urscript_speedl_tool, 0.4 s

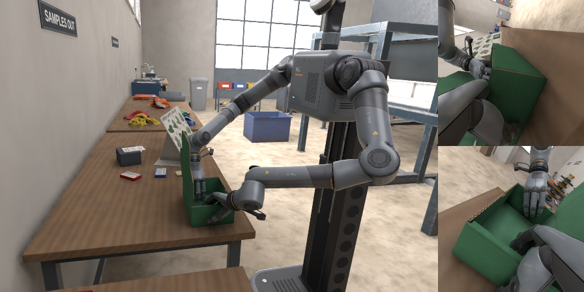R -66 544 1052, -1 100 1, 22 1 -97, 58, tips 17 8 123, 27 81 125, 6 83 124, -15 77 121. L -14 534 849, -62 78 -1, 20 15 -97, 5, tips 16 -38 122, 25 -58 124, 6 -60 123, -14 -61 121. Base. Camera 563, 1 30 95, 100 -4 0

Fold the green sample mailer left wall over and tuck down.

speedl(in_tool([0.002, 0.000, -0.035, 0.00, 0.00, 0.00]), a=5) # right
rq_move(97) # right
set_thumb([0.000, -0.007, 0.001]) # right
set_index([0.000, 0.006, -0.001]) # right
set_middle([0.000, 0.006, -0.001]) # right
set_ring([-0.002, 0.009, 0.000]) # right
speedl(in_tool([-0.006, -0.003, -0.006, 0.00, 0.00, 0.00]), a=5) # left
rq_move(255) # left
set_thumb([-0.004, 0.016, 0.006]) # left
set_index([0.002, -0.013, 0.004]) # left
set_middle([0.000, -0.003, 0.001]) # left
set_ring([0.000, -0.006, 0.002]) # left
set_base([0.000, 0.000, 0.000])
